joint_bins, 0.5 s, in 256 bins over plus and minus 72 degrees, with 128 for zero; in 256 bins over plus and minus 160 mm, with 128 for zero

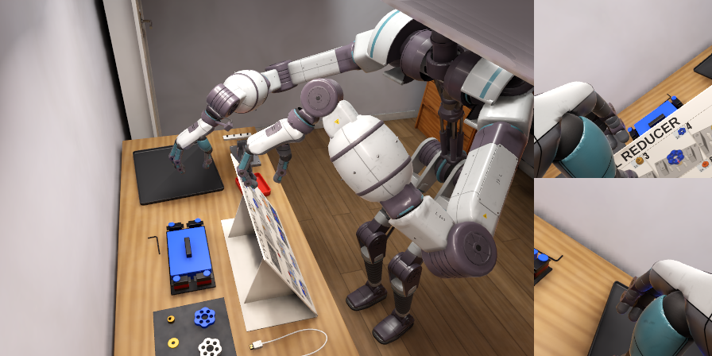R joints 64 53 -41 105 36 -80 52, 762 -345 127, -1 0 -100, 97 -26 -1, 60, tips 21 18 153, 34 98 154, 9 98 154. L joints 83 30 -43 115 48 -99 38, 709 53 330, 1 0 -100, -94 33 -1, 40, tips 21 -27 153, 29 -88 155, 6 -88 154. Torso joints 479. Base. Camera 1109 751 943, -40 -69 -61, -87 49 3

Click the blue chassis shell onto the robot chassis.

done
